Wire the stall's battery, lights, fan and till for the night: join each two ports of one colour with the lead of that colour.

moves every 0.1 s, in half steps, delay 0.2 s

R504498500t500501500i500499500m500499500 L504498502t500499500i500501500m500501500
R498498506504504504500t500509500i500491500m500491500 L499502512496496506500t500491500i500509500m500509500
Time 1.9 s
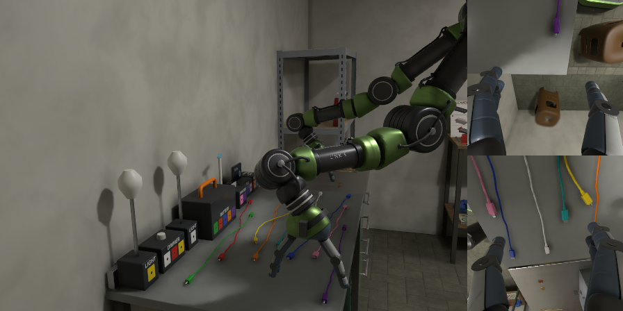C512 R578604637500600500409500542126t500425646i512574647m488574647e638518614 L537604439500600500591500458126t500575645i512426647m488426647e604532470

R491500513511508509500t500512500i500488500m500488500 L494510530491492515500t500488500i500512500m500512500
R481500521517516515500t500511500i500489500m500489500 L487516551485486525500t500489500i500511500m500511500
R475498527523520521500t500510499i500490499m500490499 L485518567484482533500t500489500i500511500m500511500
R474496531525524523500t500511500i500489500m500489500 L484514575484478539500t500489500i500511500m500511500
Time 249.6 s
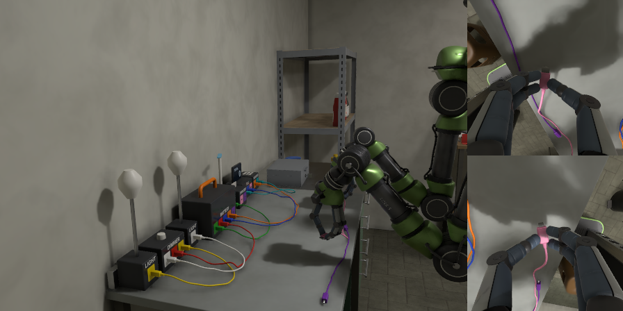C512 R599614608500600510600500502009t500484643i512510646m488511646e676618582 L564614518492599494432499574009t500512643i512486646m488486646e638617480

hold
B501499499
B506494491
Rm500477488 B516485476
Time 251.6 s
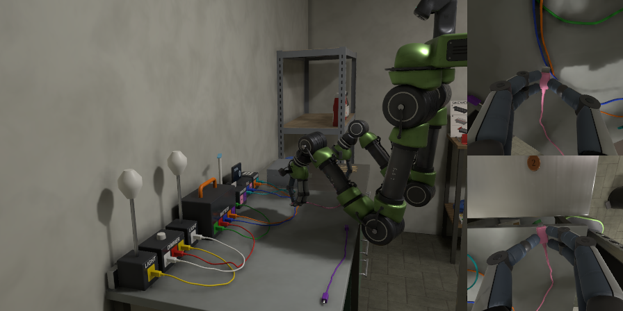C512 R613614668503600509596500471009t500483644i512509646m488510646e678618620 L553614592491600496458500591009t500512643i512486646m488486646e612617534

hold
hold
hold
R500498498500498500500 L504496500500500502500
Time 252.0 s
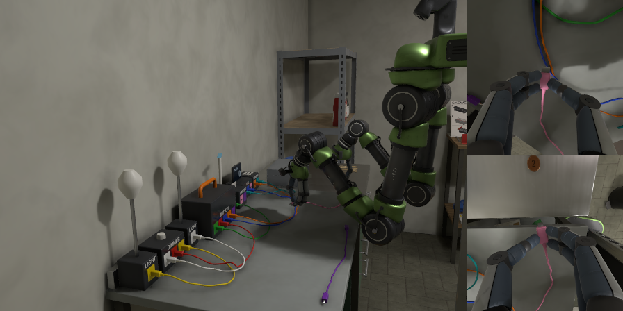C512 R614614668503600510596500471009t500483644i512509646m488510646e679618620 L553614592491600496458499591009t500512643i512486646m488486646e612617534

R487494491504490504500 L514484497496496508500
R473490481510478505500 L530472496491494517500
R454486472517468509500 L548468497487490525500
R440486463518460509500m500477487 L560476497483490529500
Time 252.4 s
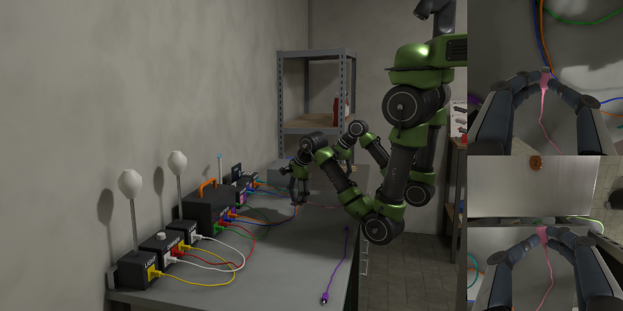C512 R613614668502599510596501474009t500483644i512509646m488510646e678618620 L554613592489599495457499590009t500512643i512486646m488486646e612617534

R426486456521456511500 L558488495483490529500
R413488448521456511500 L548498495485490527500
R403490443521454513500t500527486i500475486m500475485 L532504496
R395492437521454513500t500531483i500473484m500472483
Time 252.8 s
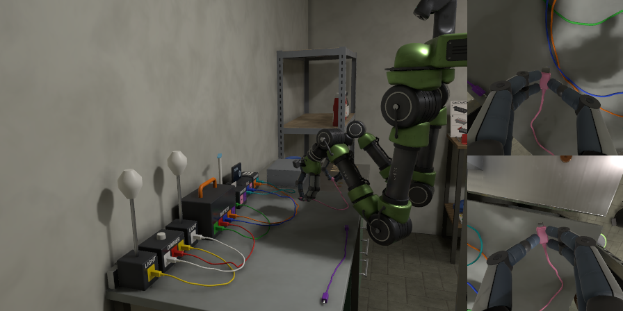C512 R603612663494598520600507494009t500483644i512509646m488510646e678618619 L562610592475596486453500588009t500512643i512486646m488486646e617617534

R388496434519454513500t500534481i500470482m500470481
R384496432519454513500
R380500430519454513500
R378500430521454513500
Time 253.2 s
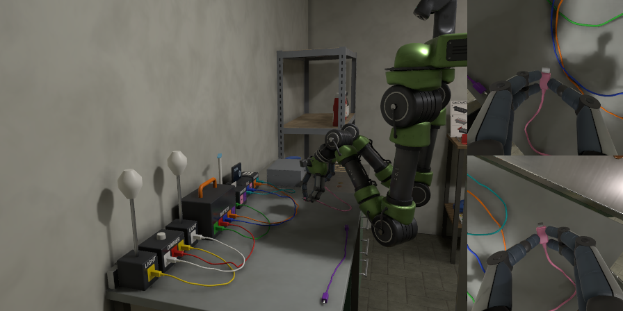C512 R586611653483594528597512520009t500484644i512509646m488510645e675618620 L564610591470594483450500587009t500512643i512486646m488486646e619618531

R376502430521454513500
R374504430521454513500
R374506432519454513500
R374506434519454513500
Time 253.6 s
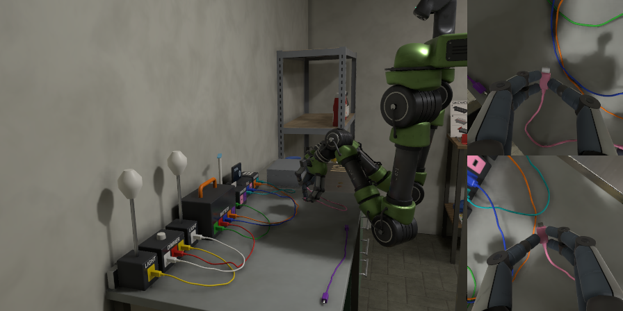C512 R567611643470590532589514544009t500484644i512509646m488510645e667617620 L564610591470594483450500587009t500512643i512486646m488486646e619618531

R377508436519454513500
R379510440521454513500
R383512444521454513500
R389512450521454513500 Lt500469483i500531482m500532481
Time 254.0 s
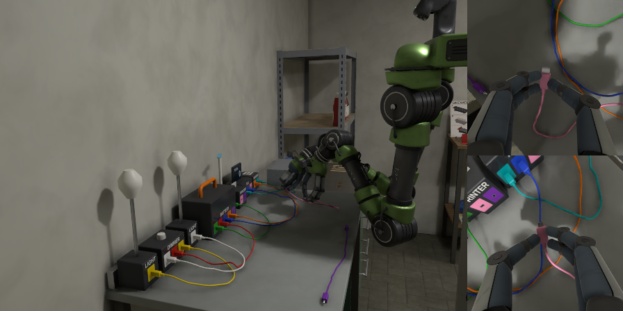C512 R547612633456584532574513566009t500484644i512509646m488510645e658615619 L564610591470594483450500587009t500512643i512486646m488486646e619618531

R398512457521454513500
R406514465519456513500
R421514474517460511500
R437512481515466509500 Lt500467481m500530482
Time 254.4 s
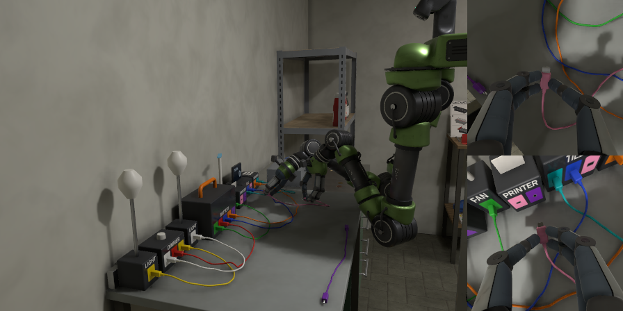C512 R529614625444577529555509583009t500484644i512509646m488510645e649612618 L564610591470594483450500587009t500513644i512487646m488487645e619618531

R461506488510476507500
Rt500528485i500474484m500473483
Rt500523490i500478488m500477487 L502498500500500502500
hold
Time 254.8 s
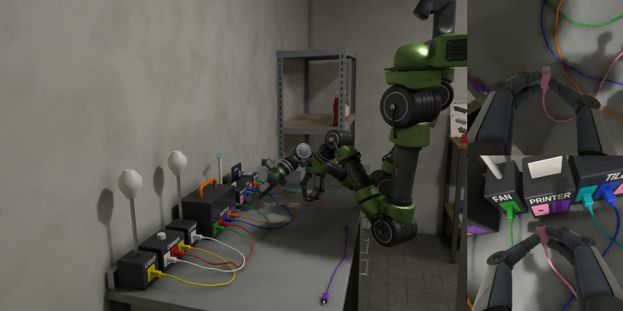C512 R519616621435572524540504592009t500484644i512509646m488510645e643609619 L564611591470594483450500587009t500514645i512487645m488488645e619618531

hold
hold
hold
hold
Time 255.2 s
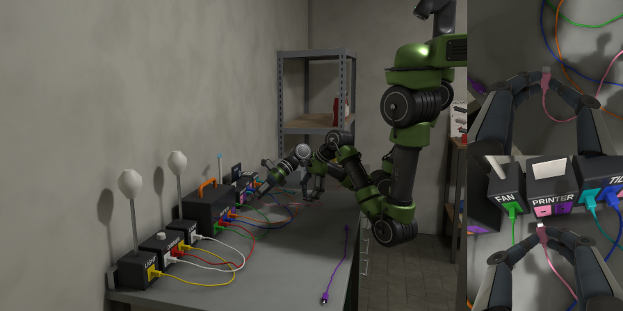C512 R519616621434572524538504592009t500483644i512509646m488509645e642609619 L564610591469594483450500587009t500514645i512487645m488488645e620618531

hold
L504500500
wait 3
R494500502493500486500
R488502507488500471500
R484502509482500459500
R483500511482498455500
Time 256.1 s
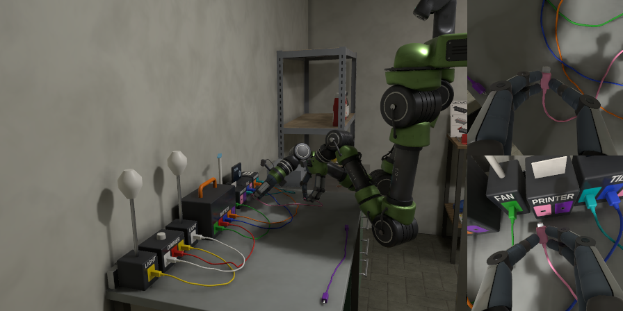C512 R519616621437574523538504592009t500483644i512509646m488509645e642609619 L565611591469594483450500587009t500514645i512487645m488488645e620618531

R485500511480498453500
R485500511480500453500 L502498500
R485500511480500453500t500524489i500479489
R485502511482500453500
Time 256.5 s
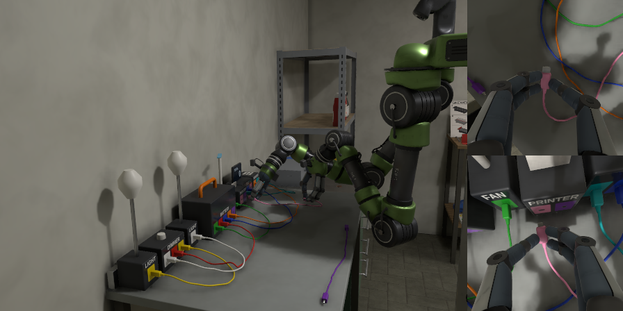C512 R516618623456589514539504592009t500483644i512509646m488509645e629602622 L564611592469594483450500587009t500514645i512487645m488488645e620618531

R483502513482498453500
R483502511482498455500
R483502511486500467500
R482502509491500482500
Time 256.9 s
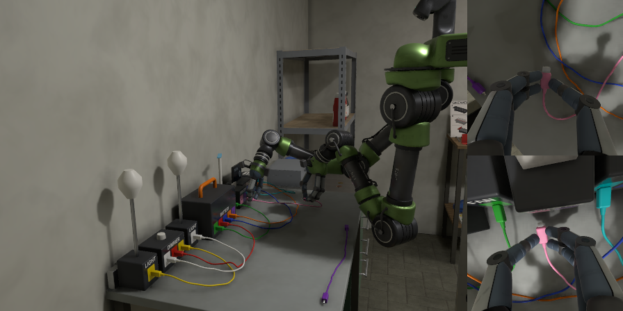C512 R514619624480598505539503592009t500483644i512509646m488509645e616590625 L564611592469594483450500587009t500514645i512487645m488488645e620618531

R486500507
R488500507
R490498505
R492500504
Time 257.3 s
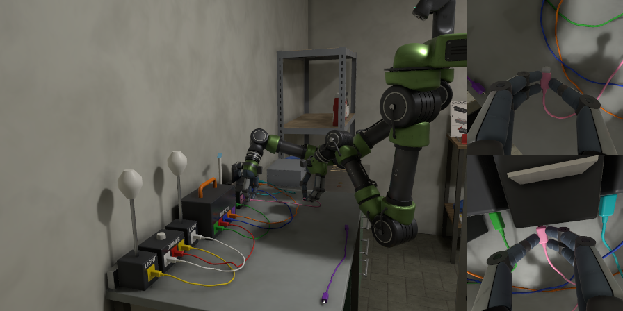C512 R511619626491600500540503592009t500483644i512509646m488509645e608580628 L564611592469594483450500587009t500514645i512487645m488488645e620618531

R492498502
R492498502t500526488i500477488m500476487 Lt500467480i500529484
R492498502t500529484i500475485m500474484
Rt500533481i500472483m500471482
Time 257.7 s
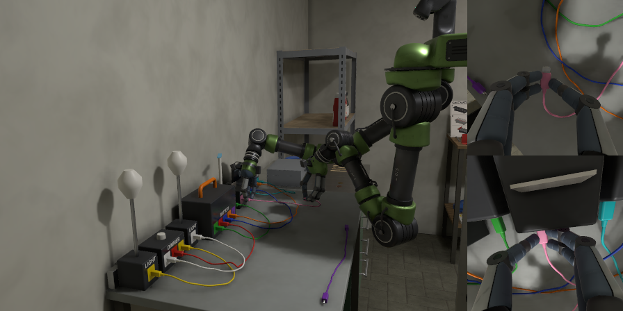C512 R510619626491600500539504592009t500483644i512509646m488509645e606578629 L565610591469594483450500587009t500514645i512487645m488488645e620618531

Rt500534480i500471482m500470481
hold
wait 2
R492500504500502502500
R488500505500504502500
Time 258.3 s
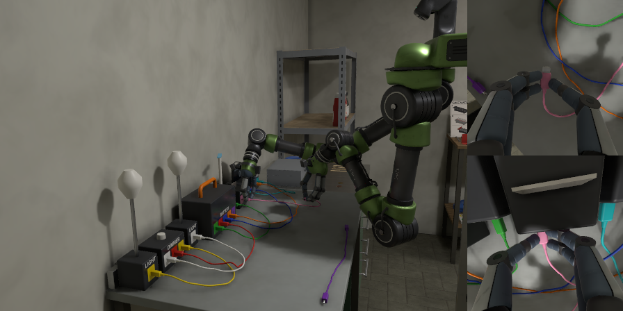C512 R510619626492600500539504592009t500483644i512509646m488510645e606577629 L565610592469594483450500587009t500514644i512487645m488488645e620618531

R484498505500508502500
R480498507502510502500
R478500507502510502500t500535477i500471483m500473484
R476500509502508502500
hold
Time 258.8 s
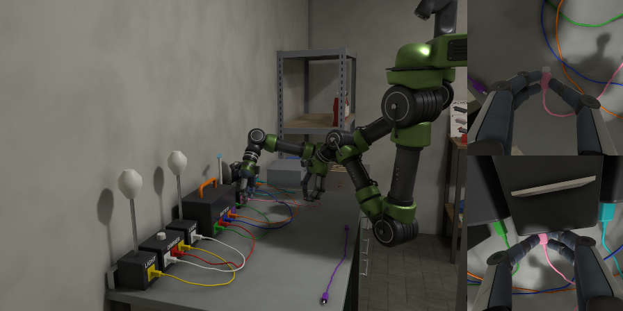C512 R509619626492600500542504591009t500483644i512509646m488510645e605576629 L565610591469594483450500587009t500514644i512487645m488488645e620618531

hold
R479500511
hold
hold
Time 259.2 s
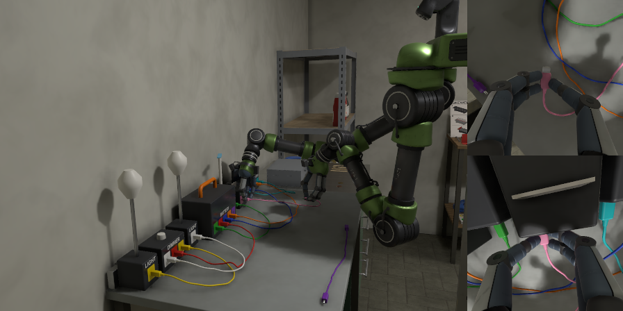C512 R509619626493600500544503590009t500485643i512510646m488511645e604574629 L565610591469594483450500587009t500514644i512487645m488488645e620618531

hold
R479500511500506506500
R477500511500510506500
R475500511500514506500
R473500511502514506500
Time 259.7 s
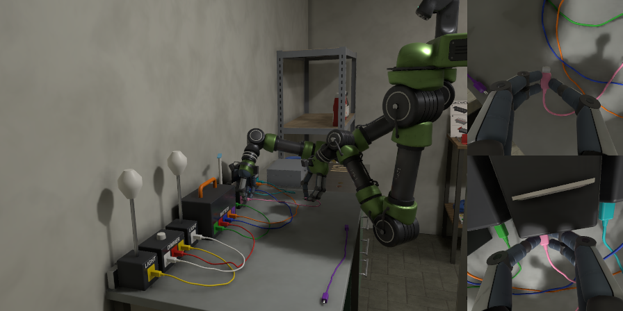C512 R509619626493600500545503589009t500485643i512510646m488512645e604574629 L565610591469594483450500587009t500514644i512487645m488488645e620618531

hold
hold
R481502511500504504500t500529482m500473485
hold
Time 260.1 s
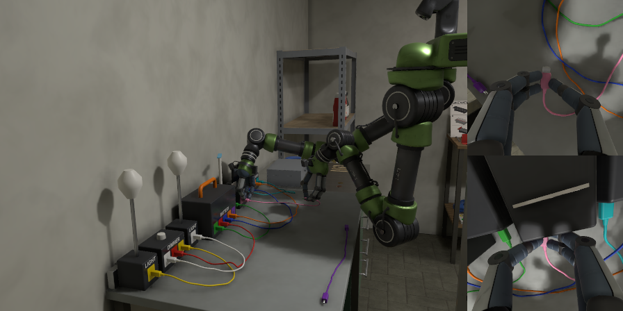C512 R507619626493600501550503586003t500488641i512509646m488509645e604574628 L565610591469594483450500587009t500514644i512487645m488488645e620618531

hold
hold
R492502504
R502500500
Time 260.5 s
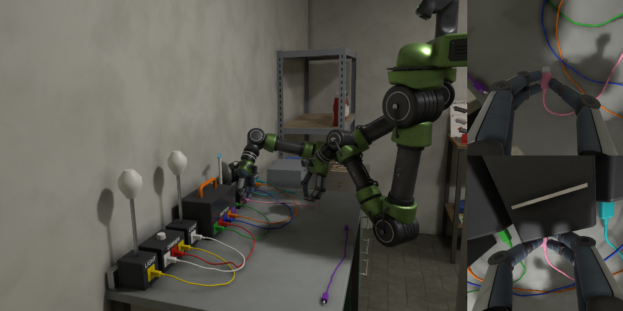C512 R507619626493600500551504586003t500488641i512509646m488509645e604575628 L565610591469594483450500587009t500514644i512487645m488488645e620618531

R510502495
R518504493
R527512489
R535522484
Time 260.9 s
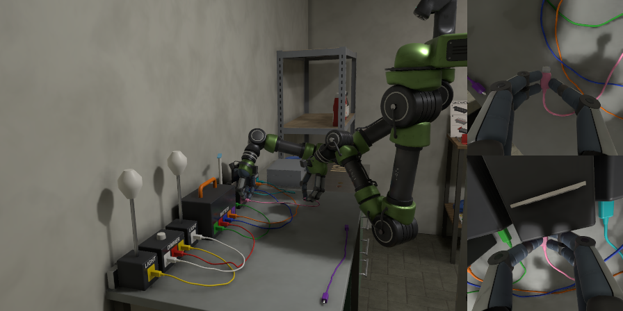C512 R508619626491600500551504586003t500488642i512508645m488508645e606577628 L564611592469594483450500587009t500514644i512487645m488488645e619618531

R539528482
R537524482
R531518486
R524514491
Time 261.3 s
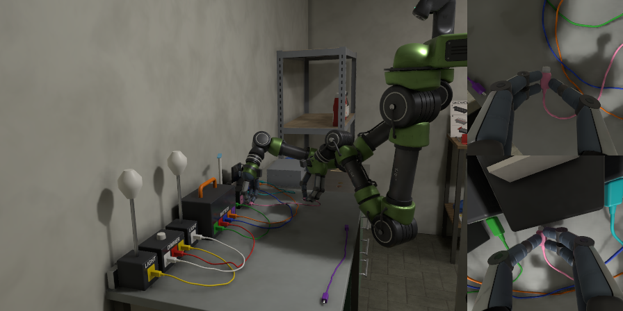C512 R512622624491600501551504586002t500486643i512505644m488505644e610583627 L564611591469594483450500587009t500514644i512487645m488488645e620618531

hold
hold
R504500498
R504498498
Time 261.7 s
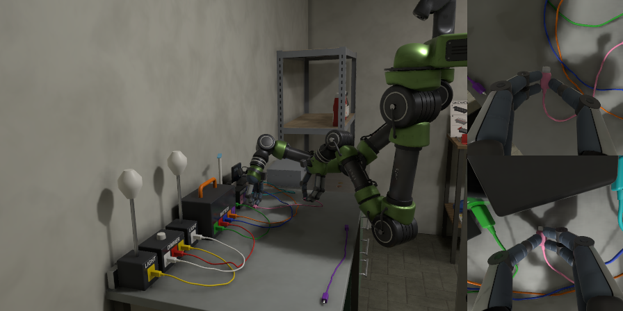C512 R515624622491600501551504586002t500486643i512505644m488505644e613587626 L564611592469594483450500587009t500514644i512487645m488488645e620618531

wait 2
R502500498i500476486m500478487
Rt500524487i500484491m500486492
R500502496t500507497i500501499m500502499
R500500496t500494502i500514502m500514502
R500498494t500491503i500516503m500516503
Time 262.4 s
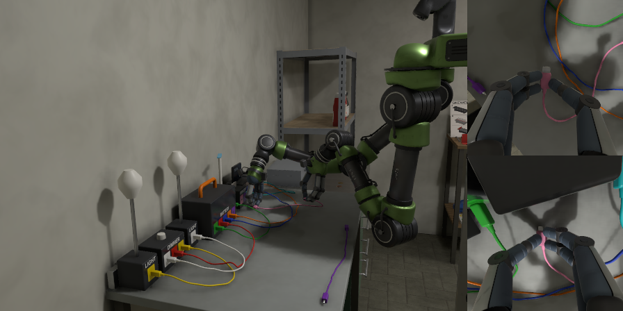C512 R516625622491600501551504586002t500486643i512505644m488505644e614587626 L564611592469594483450500587009t500514644i512487645m488488645e620618531

R500496494t500489503i500515502m500515503
Rt500495501i500507501m500506501
R500494496i500501500
R500492498t500501500m500499500
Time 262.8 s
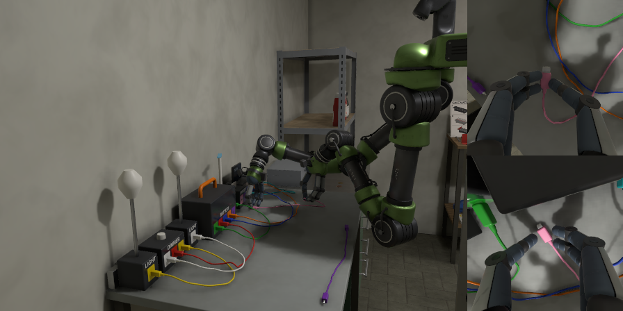C512 R515625621491600501551504586026t500478645i512521646m488521646e613587625 L564611592469594483450500587009t500514644i512487645m488488645e620618531

R500488498
R502490500
hold
hold
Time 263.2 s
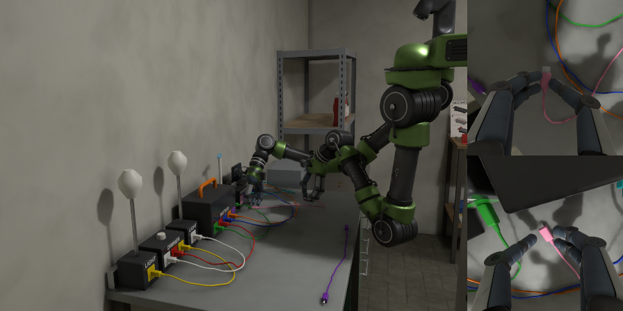C512 R515624621491600501551504586025t500478645i512521646m488521646e613587625 L564611592469594483450500587009t500514644i512487645m488488645e620618531

hold
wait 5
R504496500502486500500t500502500i500499500m500499500
R504496500504474500500t500507498i500495499m500495499 Lt500466479m500529483
R504494502504462500500t500503500i500498500m500498500
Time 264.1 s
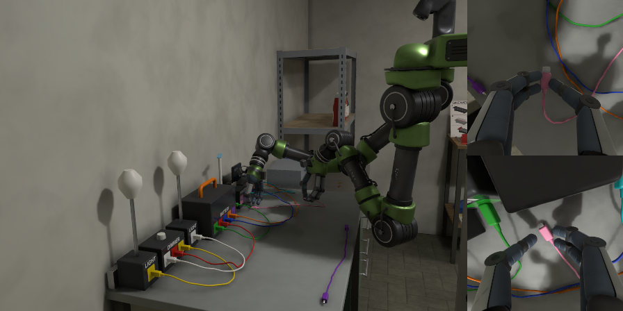C512 R515623621491600501551504586025t500478645i512520646m488521646e613587625 L564611592469594483450500587009t500514644i512487645m488488645e620618531

R504496502504458500500t500499500i500500501
R504494502502458500500i500502501m500501501
R504494500502458500500
R504496500504456500500
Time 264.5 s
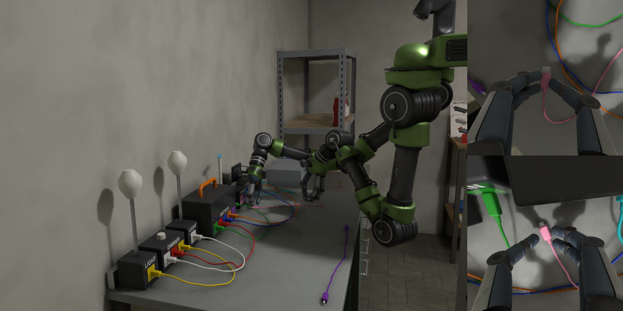C512 R515623621491600501534502594020t500481645i512519647m488518646e611584626 L564611592469594483450500587009t500513644i512487645m488487645e620618531

R504494500504458500500
R504496500502470500500
hold
R504498500500492500500
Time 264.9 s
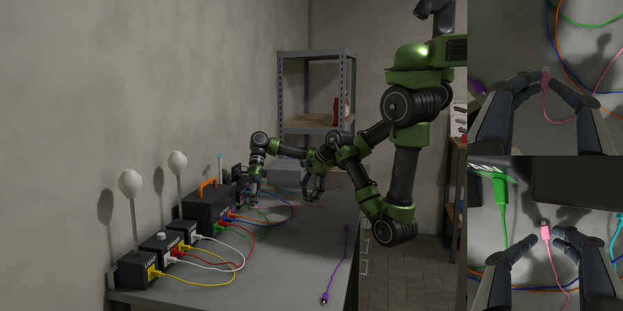C512 R516622621491600501512500599023t500480645i512519647m488519647e608580627 L564611592469594483450500587009t500513644i512487645m488487645e620618531

hold
hold
R502498500
R502500500
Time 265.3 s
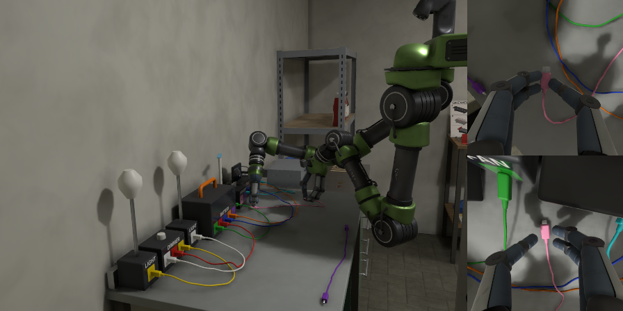C512 R516622621491600501507500600023t500480645i512519647m488519647e607579627 L564611592469594483450500587009t500513644i512487645m488487645e620618531

R502510500500500502500
R502522500
R502526500
R502524502
R502516500
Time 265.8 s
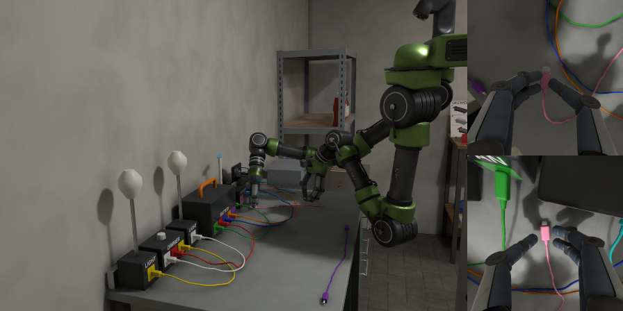C512 R516624621490600501507500600023t500480645i512519647m488519647e607579627 L564611591469594483450500587009t500513644i512487645m488487645e620618531

R504510500
R504506500
hold
Rm500501500
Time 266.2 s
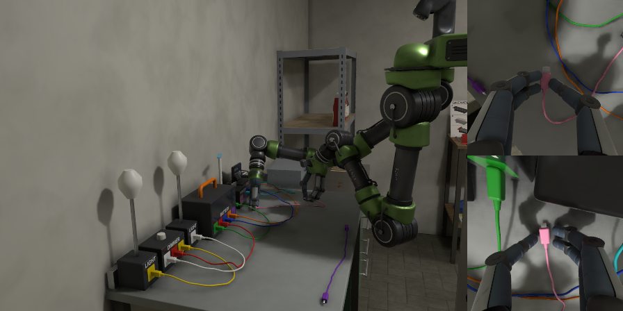C512 R516626621490600501507500600022t500480645i512519647m488519647e608580627 L565610592469594483450500587009t500513644i512487645m488487645e620618531

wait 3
Rt500504501i500494500m500497501
hold
Rt500504500i500494500
Rt500506500i500494500m500496501
Rt500506499i500494499m500495500
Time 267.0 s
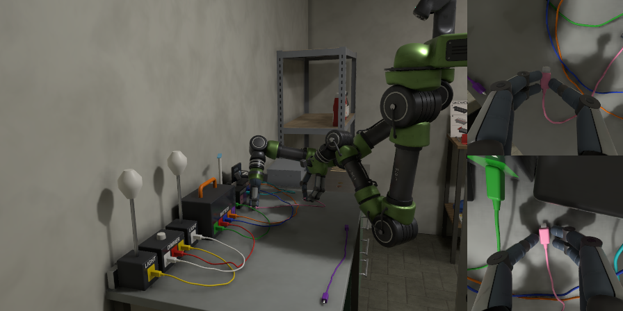C512 R516626622490600501506500600018t500482646i512516647m488518646e608580627 L565611592469594483450500587009t500513644i512487645m488487645e620618531

R502506498t500500499i500499499
Rt500502499i500497499m500499500
Rt500517493i500486495m500489496
Rt500531483i500475488m500478490
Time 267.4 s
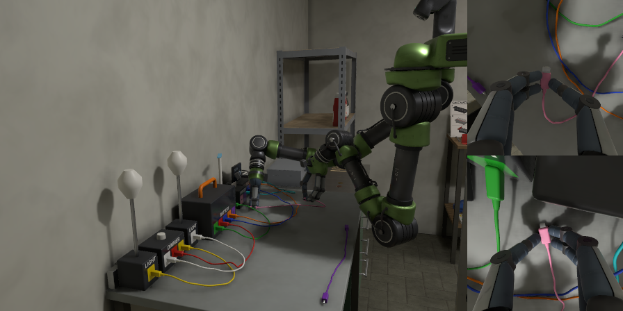C512 R516626622490600501506499600013t500484646i512513647m488516647e607580627 L565611592469594483450500587009t500513644i512487645m488487645e620618531

Rt500538473i500467481m500470484
Rt500537475
R504506498t500535476m500469484
Rt500534477i500466480
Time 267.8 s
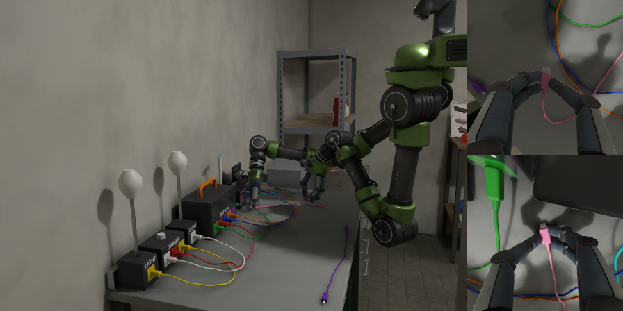C512 R516627622490600501506499600009t500488644i512513647m488515646e607580627 L565611592469594483450500587009t500513644i512487645m488487645e620618531

hold
R504504498
R504502498
R508496498500502500500
R514488495500506500500
R526474493500514500500
R534458492500520500500t500532479i500467481m500471485
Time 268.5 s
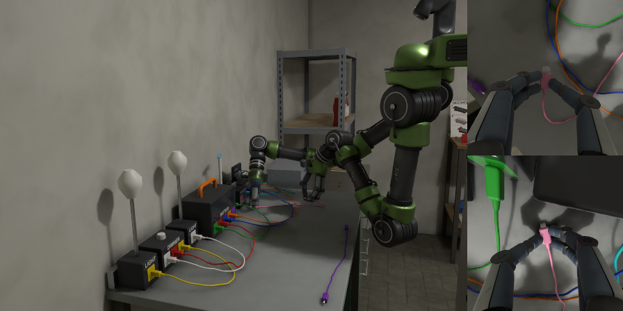C512 R516627622490600501507499600009t500488644i512513647m488515646e608580627 L564611592469594483450500587009t500513644i512487645m488487645e620618531

R546444490498528500500t500528485i500471485m500475489
R554434489498532500500t500524487i500474487m500477490
R550440489498530500500
R536460492500520500500t500527485i500473486m500476489
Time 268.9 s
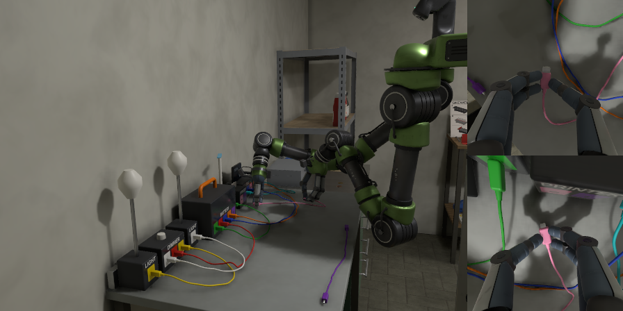C512 R520622621491600502516499599009t500488644i512513647m488515646e612585626 L564610591469594483450500587009t500513644i512487645m488487645e620618531

Rt500530482i500470483m500473487
hold
hold
hold
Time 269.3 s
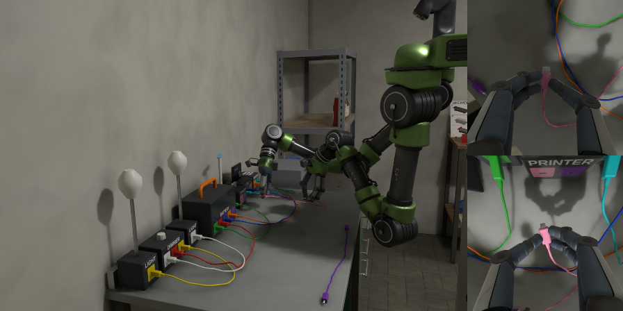C512 R526614619490600503528500596009t500488644i512513647m488515646e616590625 L565610591469594483450500587009t500513644i512487645m488487645e620618531

Rt500525486i500474486m500477489
R502494500502502506500t500525487m500477490 L502496500
R502486500507506516500 L502492498
R502480498511508525500 L502488498
R502478498514512533500 L502484496
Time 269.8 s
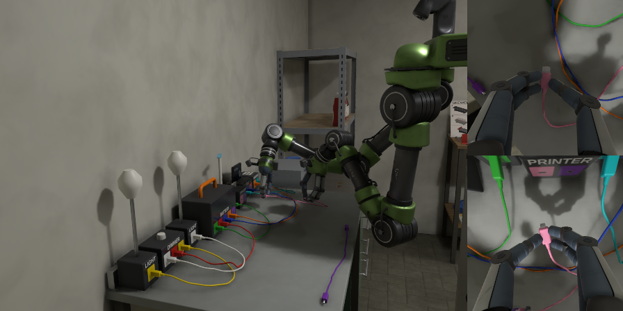C512 R526614619490599503529500596009t500488644i512513647m488515646e616590625 L564610592469594483450500587009t500513644i512487645m488487645e620618531

R504484496516512539500 L500484494
R502490498518514541500 L499488490
R500498498518514543500 L497494488
R496506500518514543500 L497500486
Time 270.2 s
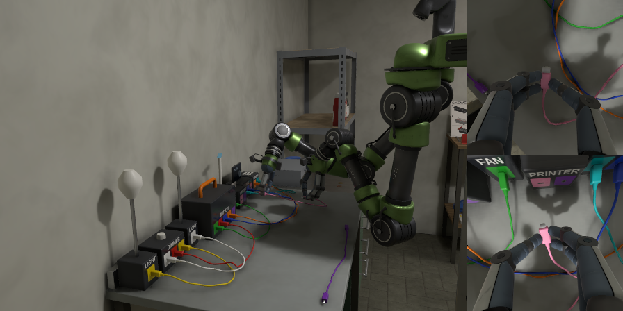C512 R525612619476596510534499594009t500488644i512513647m488515646e622596622 L564609591469594483450500587009t500513644i512487645m488487645e619618532

R490512503518514543500 L497504488
R484518503518514543500 L499508490
R480522505516514539500 L500510492
R476524507516512535500 L500512494
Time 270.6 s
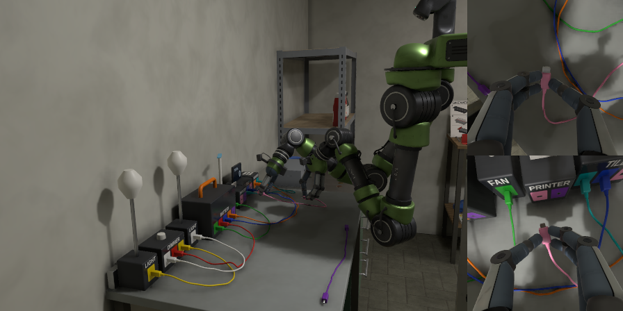C512 R524612619456587521541499591009t500488644i512513647m488515646e632604619 L564608589469594483450500587009t500513644i512487645m488487645e619618531

R480518507511508527500t500527485i500472485m500476488 L500510496500498500500
R486512507
L502502498
R500500502502502504500t500526486
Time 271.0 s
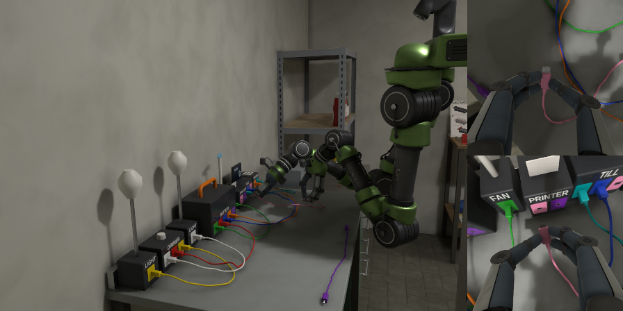C512 R520615620442575531547500588009t500488644i512513647m488515646e640608617 L563610588469594483450500587009t500513644i512487645m488487645e620618529

hold
hold
Lt500466478i500528485
R498500500498500492500
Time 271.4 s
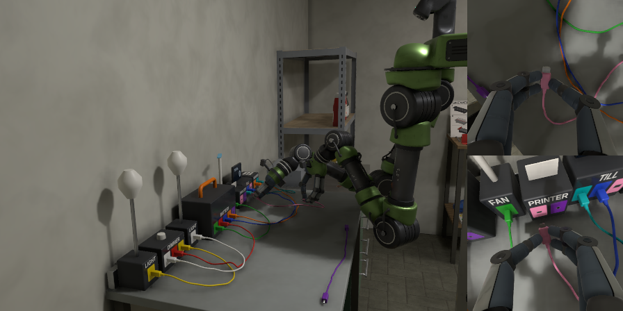C512 R519616621439572533548500588009t500487644i512513647m488515646e641609617 L563610588470594482450500586009t500513644i512487645m488487645e620618529

R492502502491498478500
R484502505486498467500
R480502507484498457500
R480502509482500453500
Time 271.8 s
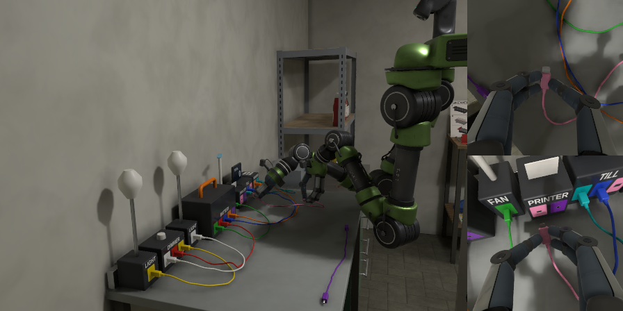C512 R519616621442575533548500588009t500487644i512513647m488515646e640608617 L563610588470594482450500586009t500513644i512487645m488487645e620618529

R480500507482500453500t500528485i500471484m500474488
R482500507482500453500
R482500509482500453500
R482502509482498453500
